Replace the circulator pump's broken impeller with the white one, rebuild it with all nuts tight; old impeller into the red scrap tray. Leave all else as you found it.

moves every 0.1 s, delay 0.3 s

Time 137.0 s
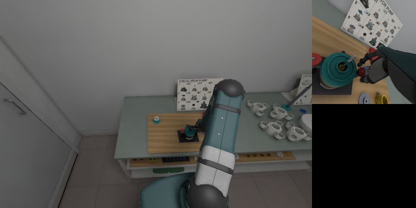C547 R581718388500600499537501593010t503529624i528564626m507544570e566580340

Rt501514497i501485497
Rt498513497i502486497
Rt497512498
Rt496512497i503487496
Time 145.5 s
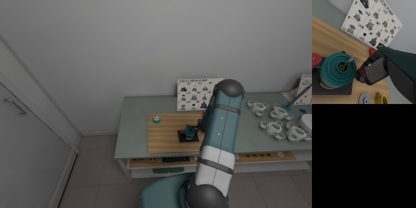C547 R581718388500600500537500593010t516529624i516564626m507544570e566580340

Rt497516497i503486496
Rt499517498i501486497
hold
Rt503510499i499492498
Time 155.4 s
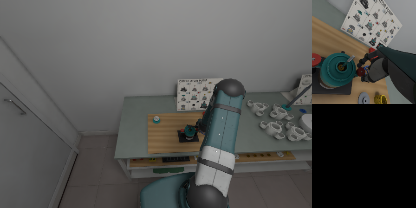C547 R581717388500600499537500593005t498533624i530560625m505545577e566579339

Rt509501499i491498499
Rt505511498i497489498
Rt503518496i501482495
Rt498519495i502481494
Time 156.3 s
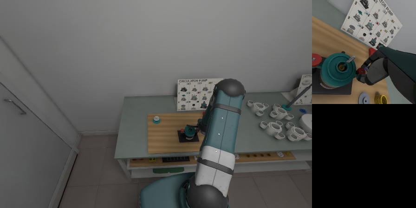C547 R581717388500600499537501593011t513529624i516564625m506545577e566579339

Rt501522495i502481493
Ri501481494
Rt504521496i498481494
Rt496503500i502498500
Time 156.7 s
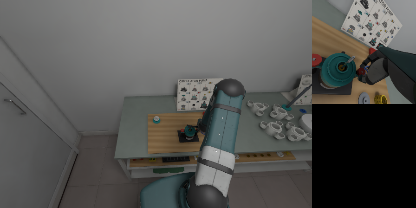C547 R581717388500600499537500593009t508530624i521562625m505545577e566579339

Rt495500500i503501500
Rt495499500i504502500
Rt499498500i502503500
Rt505494500i496506500
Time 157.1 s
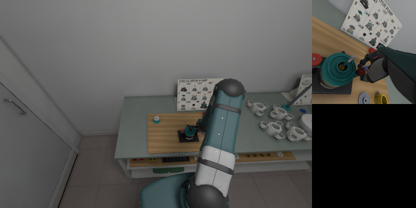C547 R581717388500600499537501593003t502534624i528558625m505545577e566579339

Rt511492500i489508500
Rt514493500i486506500
Rt511498499i489501499
Rt507507498i495492498
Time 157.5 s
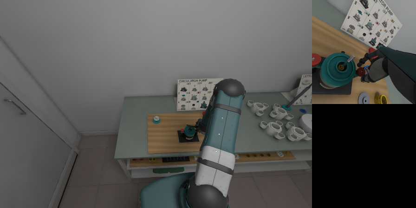C547 R581717388500600499537501593007t500532624i530562625m505545577e566579339

Rt504516496i500484496
Rt502519495i502481495
Rt499518496i503482495
Rt498518495i503482494
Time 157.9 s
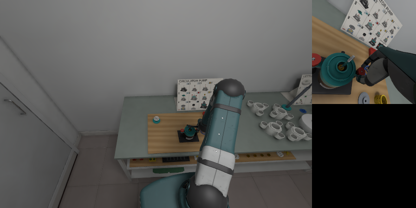C547 R581717388500600499537501593013t514527624i516566625m505545577e566579339

Rt498519495i504482494
Rt499520495i504481494
hold
Rt501521495i502481493
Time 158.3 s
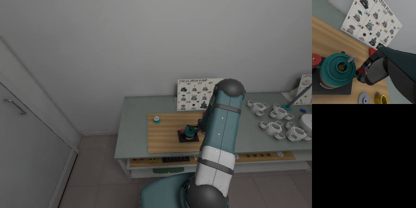C547 R581717388500600500537500593010t512529624i516564625m506545577e566579339

Rt503521495i501481493
Rt504522496i500481494
Ri498481494
Rt497502500i503499500
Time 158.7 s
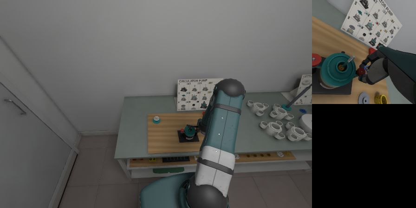C547 R581717388500600499537500593008t507531624i522562625m505545577e566579339

Rt496498500i504503500
Rt497497500
Rt502495500i498506500
Rt508492500i491508500
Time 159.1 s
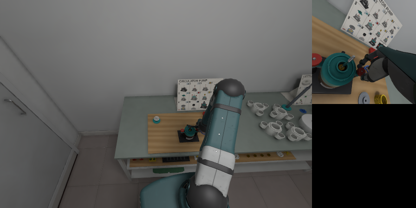C547 R581717388500600499537501593001t501535624i529557625m505545577e566579339

Rt514492500i487508500
Rt513495500i488504500
Rt509503499i493496499
Rt505513497i498487497
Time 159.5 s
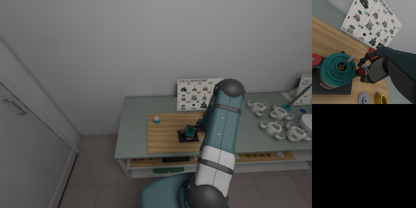C547 R581717388500600499537501593009t502530624i528564625m505545577e566579339

Rt502519495i501481495
Rt498518495i502481495
Rt498518495
Ri504482494
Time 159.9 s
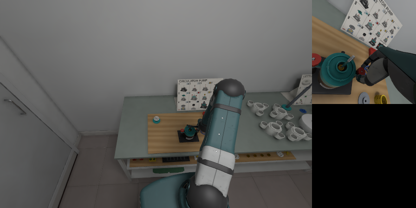C547 R581717388500600499537501593012t514528624i516565625m505545577e566579339

Rt499519495i504482493
Rt499520495i504481493
Rt500521495
Rt502522496i502481494
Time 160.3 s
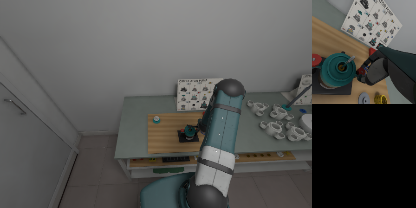C547 R581717388500600500537500593010t511529624i517563625m505545577e566579339

Rt503522496
Ri499481494
Rt497503500i503498500
Rt495500500i504501500
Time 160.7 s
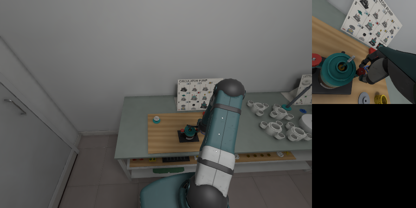C547 R581717388500600499537500593006t505532624i524561625m505545577e566579339

Rt496498500i505502500
Rt499497500i501504500
Rt506494500i495507500
Rt512492500i488508500
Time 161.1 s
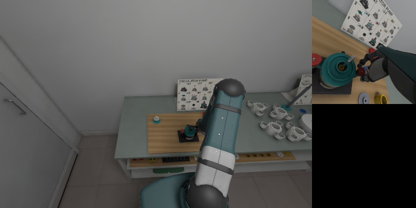C547 R581717388500600499537501593004t500533624i529559625m505545577e566579339

Rt514493500i486506500
Rt510499499i490500499
Rt506509498i496490498
Rt503518496i500482496
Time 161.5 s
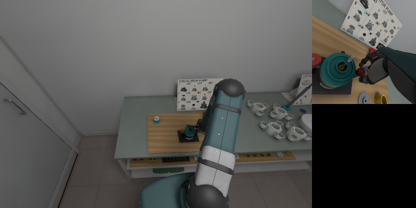C547 R581717388500600499537501593014t507527625i523567625m505545577e566579339

Rt502519495i502481495
Rt498518495i503482494
Ri504482494
Rt498519495
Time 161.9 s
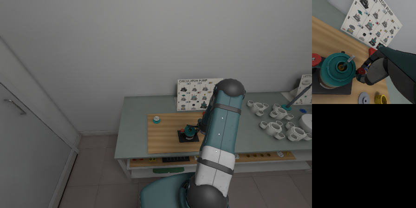C547 R581717388500600499537500593011t514529624i515564625m506545577e566579339

Rt500520495i504481494
Rt501520495
Rt502521495i502481493
Rt503521495i500481493
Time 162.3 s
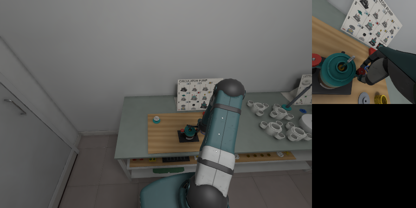C547 R581717388500600500537500593009t510530624i518563625m505545577e566579339

Rt505521496i499481494
Rt506520496
Rt497501500i503500500
Rt496498500i504503500
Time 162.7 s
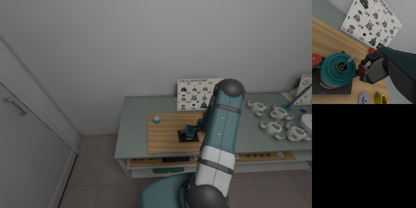C547 R581717388500600499537501593004t503533624i526559625m505545577e566579339

Rt498496500i502505500
Rt503494500i497507500
Rt510492500i490508500
Rt514493500i486507500
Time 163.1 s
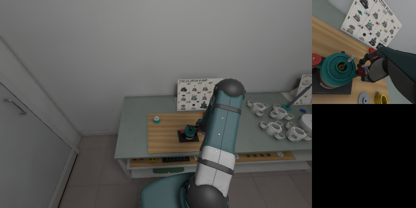C547 R581717388500600499537500593003t499534624i530559625m505545577e566579339

Rt513496500i489502500
Rt507505499i494494499
Rt504514497i499485497
Rt502520495i502481495
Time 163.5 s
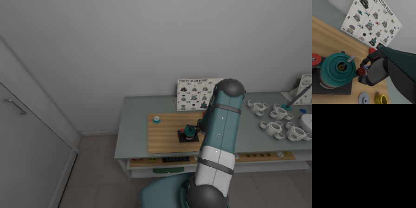C547 R581717388500600499537500593015t510526624i519568625m505545577e566579339

Rt498518495i503481494
hold
Rt498518495
Rt499519495i503481493
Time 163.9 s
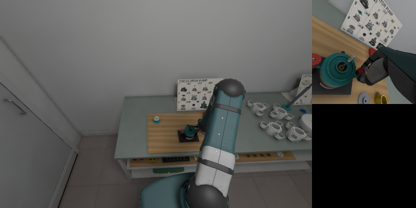C547 R581717388500600499537500593010t514529624i516564625m506545577e566579339

Rt500520495i504481493
Rt500521496i504481494
Rt502522496i503481494
Ri500481494
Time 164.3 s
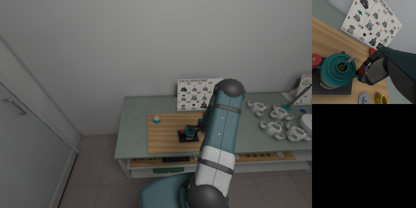C547 R581717388500600500537500593010t510530624i518563625m505545577e566579339

Rt506521496i498481494
Rt497502500i502499500
Rt496498500i504502500
Rt497497500i503504500
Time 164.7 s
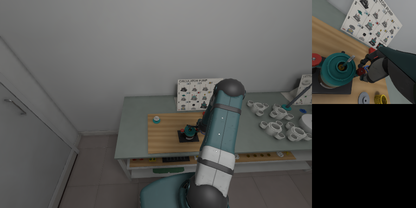C547 R581717388500600499537501593003t503534624i527559625m505545577e566579339

Rt501495500i500505500
Rt507493500i493507500
Rt513492500i487507500
Rt514494500i487505500
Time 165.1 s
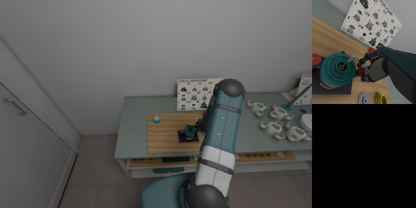C547 R581717388500600499537501593005t499533624i531560625m505545577e566579339

Rt509501499i491498499
Rt505511497i497489497
Rt503519495i501482495
Rt499518496i503481495
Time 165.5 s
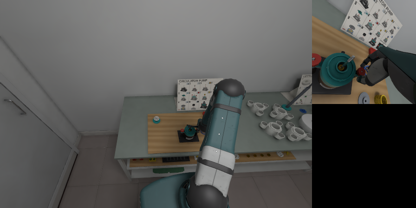C547 R581717388500600499537501593016t512525624i518568625m505545577e566579339

hold
Rt498518495i503481494
Rt499519495i503481494
Rt499520495
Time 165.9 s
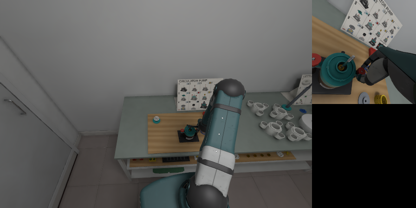C547 R581717388500600499537500593010t513529624i516564625m506545577e566579339

Rt500521495i503481493
Rt502521495i502481493
Rt503521496i501481494
Rt505521496i499481494
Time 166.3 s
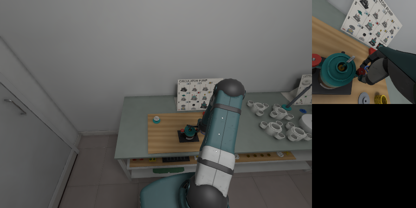C547 R581717388500600500537500593009t508530624i520563625m505545577e566579339

Rt497503500i503497500
Rt497500500i504500500
Rt496498500i504502500
Rt499497500i502504500
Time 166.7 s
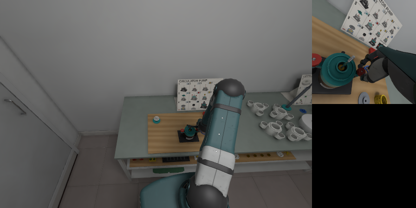C547 R581717388500600499537501593002t502535624i527558625m505545577e566579339

Rt504494500i496507500
Rt511492500i489508500
Rt514493500i486506500
Rt512498499i490501499
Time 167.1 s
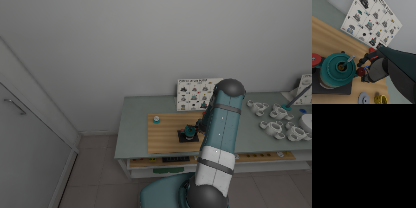C547 R581717388500600499537501593006t499532624i530561625m505545577e566579339

Rt507507498i495492498
Rt504516496i500484496
Rt502519495i502481495
Rt498518496i503481495
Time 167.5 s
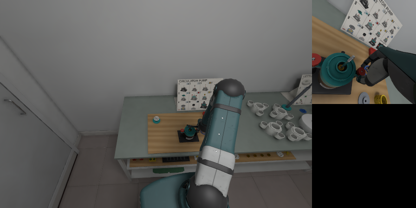C547 R581717388500600499537501593015t513526624i516567625m505545577e566579339

Ri503482494
Rt498519495i503482494
Ri503481493
Rt499521495
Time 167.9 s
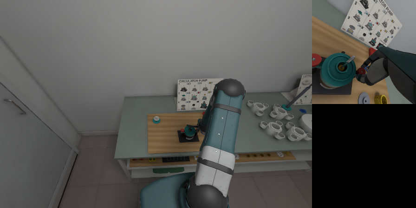C547 R581717388500600500537500593010t513529624i516564625m505545577e566579339

Rt500521495i503481493
Rt501522496i502480494
hold
Rt505521496i497481494
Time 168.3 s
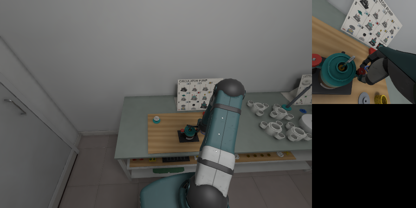C547 R581717388500600499537500593009t509530624i520563625m505545577e566579339

Rt496502500i502500500
Rt495499500i504503500
Rt496497500i502504500
Rt502495500i498506500
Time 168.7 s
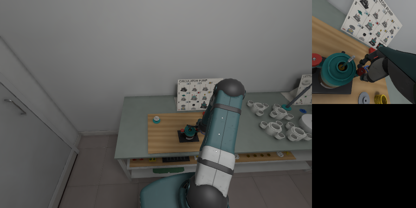C547 R581717388500600499537501593001t502535624i528557625m505545577e566579339

Rt509492500i492508500
Rt514492500i487507500
Rt513495500i488504500
Rt508503499i492496499
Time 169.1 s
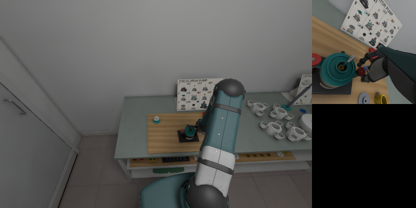C547 R581717388500600499537501593008t500531624i529562625m505545577e566579339

Rt504513497i498487497
Rt503519495i502481495
Rt499518495i503481495
Rt498518495
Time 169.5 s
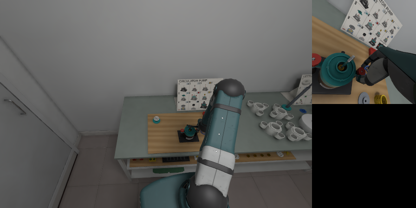C547 R581717388500600499537501593014t514527624i516566625m505545577e566579339

Rt498519495i503482494
Ri503481493
Rt500520495i503481493
Rt501521495i502481493
Rt501522495i501481493
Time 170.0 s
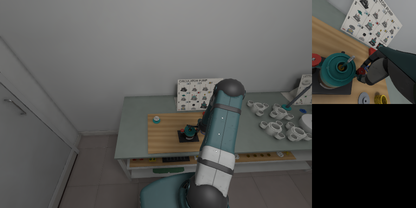C547 R581717388500600500537500593010t511529624i517563625m505545577e566579339

Ri500481494
Rt505521496i498481494
Rt497503500i503498500
Rt496499500i503502500
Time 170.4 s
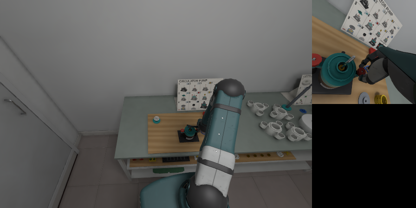C547 R581717388500600499537501593007t506532624i524561625m505545577e566579339

Rt496498500i504503500
Rt499497500i500504500
Rt506494500i495507500
Rt512492500i488508500
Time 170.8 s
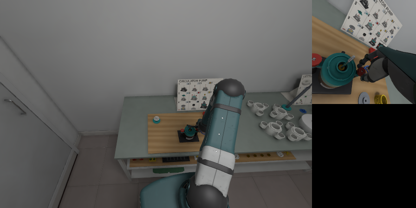C547 R581717388500600499537501593003t500534624i529558625m505545577e566579339

Rt514493500i486506500
Rt510499499i490500499
Rt506509498i496490498
Rt504518496i501482496
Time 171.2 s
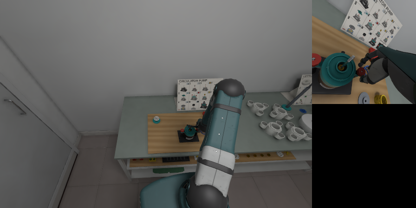C547 R581717388500600499537501593012t504529624i525565625m505545577e566579339

Rt502519495i502481495
Rt499518495i503482494
Rt498518495i503482494
Rt499519495i504482494
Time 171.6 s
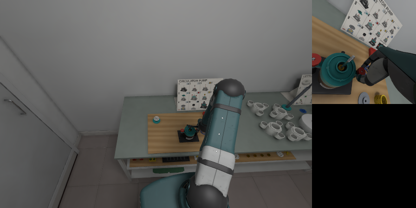C547 R581717388500600499537501593011t514529623i516564625m506545577e566579339

Rt499520495i504481494
Rt500521495
Rt501521495i502481493
Rt503521496i500481494
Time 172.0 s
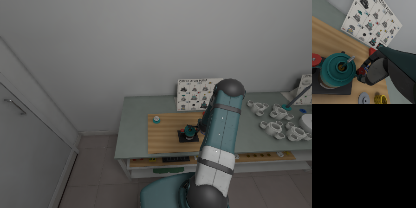C547 R581717388500600500537500593010t511530624i517563625m505545577e566579339

Rt505521496i499481494
hold
Rt506511499i498490497
Rt500502500i501499499
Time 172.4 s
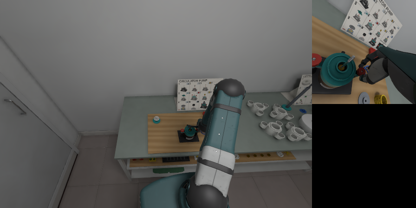C547 R581717388500600499537501593005t504533624i525560625m505545577e566579339

Rt496498500i504503500
Rt498496500i502505500
Rt503494500i496508500
Rt511492500i490508500
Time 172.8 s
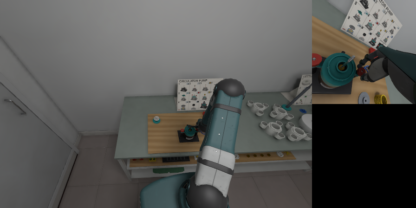C547 R581717388500600499537501593002t501534624i528557625m505545577e566579339

Rt514493500i486506500
Rt499501500i501499500
Rt502500500i498501500m500499499
Rt505499500i497502500m501498498
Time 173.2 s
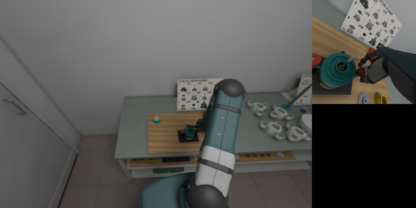C547 R581717388500600499537501593011t503529624i526565625m505545577e566579339

Ri493503500
Rt506507500i495499500
Rt502506500i498497500m500500499
Ri499496500
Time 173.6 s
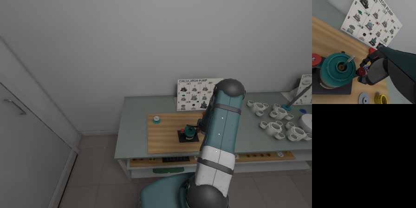C547 R581717388500600499537501593014t510527624i520568625m506544576e566579339

Rt500499500i499495500
Rt500503499i499499500
Rt501509497i501494498m500500499
Rt502516495i502489496m500500497
